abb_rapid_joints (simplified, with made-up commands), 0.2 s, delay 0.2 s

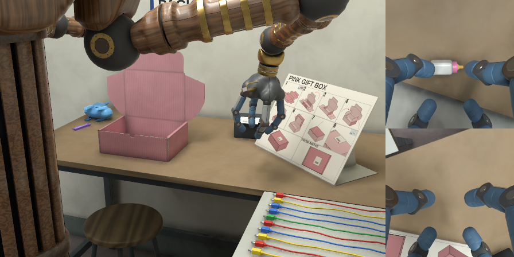R joints 64 104 -106 117 104 -62 -1, 592 -295 167, -1 18 -98, 68 72 12, 60, tips 0 -40 179, 40 0 179, 0 40 179, -40 0 179. L joints 44 87 -103 54 95 -78 7, 840 491 88, 0 0 -100, -100 6 0, 62, tips 0 41 179, 40 0 179, 0 -41 179, -41 0 179. Torso joints 311. Base. Camera -573 -1030 626, 72 62 -32, 65 -76 -1
T_ROB_R: MoveAbsJ [63.9,104.5,-106.3,116.7,104.3,-61.9,-0.9], v10, fine, tool0;
T_ROB_R: g_MoveTo 60.2;
T_ROB_R: Set_thumb [0.0,-39.7,179.0];
T_ROB_R: Set_index [39.8,-0.1,178.8];
T_ROB_R: Set_middle [0.1,40.1,179.0];
T_ROB_R: Set_ring [-40.1,-0.3,179.1];
T_ROB_L: MoveAbsJ [43.9,87.1,-102.8,54.1,95.4,-77.9,6.6], v10, fine, tool0;
T_ROB_L: g_MoveTo 62.1;
T_ROB_L: Set_thumb [0.0,40.9,179.2];
T_ROB_L: Set_index [40.5,0.3,179.0];
T_ROB_L: Set_middle [-0.1,-40.8,178.9];
T_ROB_L: Set_ring [-41.1,0.5,178.6];
Set_torso [311.1];
Set_base [0.0,0.0,0.0];

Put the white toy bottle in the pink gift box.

T_ROB_R: MoveAbsJ [63.9,104.5,-106.2,116.6,104.5,-62.0,-1.0], v20, fine, tool0;
T_ROB_R: g_MoveTo 46.0;
T_ROB_R: Set_thumb [0.0,-31.2,179.0];
T_ROB_R: Set_index [31.6,-0.1,178.8];
T_ROB_R: Set_middle [0.1,31.9,179.0];
T_ROB_R: Set_ring [-31.2,-0.3,179.1];
T_ROB_L: MoveAbsJ [41.8,83.3,-104.2,50.6,93.6,-74.4,0.9], v150, fine, tool0;
T_ROB_L: Set_thumb [0.0,40.2,179.2];
T_ROB_L: Set_index [40.6,0.3,179.0];
T_ROB_L: Set_middle [-0.1,-40.3,178.8];
T_ROB_L: Set_ring [-41.2,0.5,178.6];
Set_torso [309.9];
Set_base [-0.2,0.1,0.0];
